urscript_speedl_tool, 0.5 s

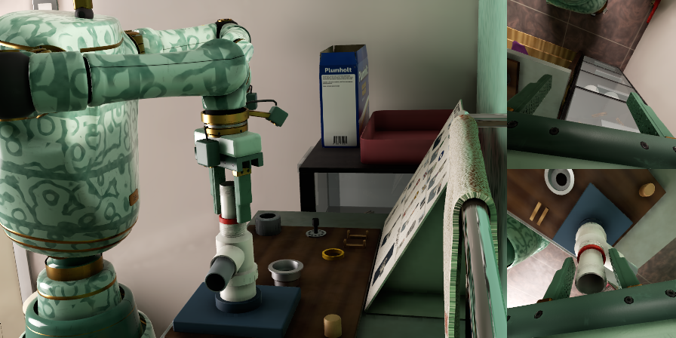R -53 328 987, 0 100 0, 60 0 -80, 50. L -54 360 1588, 0 100 0, 14 0 99, 110. Base. Camera 514, -2 26 97, 100 6 0

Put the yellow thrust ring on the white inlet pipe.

speedl(in_tool([0.073, -0.018, -0.074, 0.00, 0.00, 0.00]), a=5) # right
rq_move(139) # right
speedl(in_tool([0.000, 0.000, 0.000, 0.00, 0.00, 0.00]), a=5) # left
rq_move(0) # left
set_base([0.000, 0.000, 0.000])
